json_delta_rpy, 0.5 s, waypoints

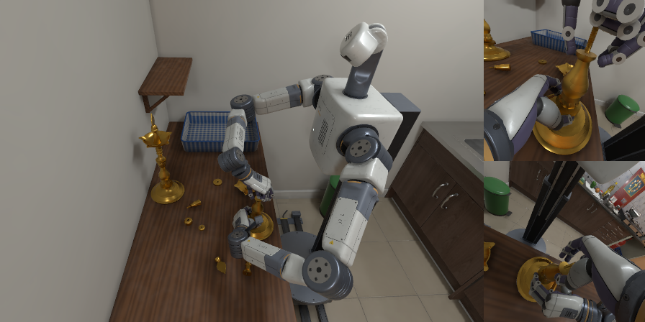R 346 103 974, -2 -1 -100, -99 12 1, 34, tips 15 22 124, 24 72 125, 6 70 125, -10 40 66, -21 39 59. L 353 110 851, -63 -45 -64, -50 86 -12, 39, tips 14 -20 124, 24 -78 125, 6 -71 125, -10 -43 56, -22 -42 51. Base. Camera 476 770 1721, -6 -76 -64, -100 5 4

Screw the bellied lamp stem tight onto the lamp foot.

{"right": {"position": {"x": -0.1, "y": -1.4, "z": 0.5}, "rotation": {"roll": 0.5, "pitch": 0.4, "yaw": 30.9}, "thumb": {"thumb_x": -0.2, "thumb_y": -0.3, "thumb_z": 0.2}, "index": {"index_x": 0.0, "index_y": -0.2, "index_z": 0.0}, "middle": {"middle_x": 0.0, "middle_y": 1.1, "middle_z": 0.5}, "ring": {"ring_x": 0.0, "ring_y": 0.0, "ring_z": 0.2}, "little": {"little_x": 0.2, "little_y": -0.1, "little_z": 0.2}}, "left": {"position": {"x": 0.2, "y": -2.0, "z": 0.0}, "rotation": {"roll": 0.4, "pitch": 0.0, "yaw": 0.1}, "grip": 0.26, "thumb": {"thumb_x": 2.9, "thumb_y": -30.8, "thumb_z": -9.0}, "index": {"index_x": -1.9, "index_y": 15.4, "index_z": -3.8}, "middle": {"middle_x": -1.0, "middle_y": 16.0, "middle_z": -5.8}, "ring": {"ring_x": 0.0, "ring_y": 0.8, "ring_z": 0.1}, "little": {"little_x": 0.3, "little_y": 0.0, "little_z": -0.1}}, "base": {"forward": 0.0, "left": 0.5, "turn_left": 0.0}}
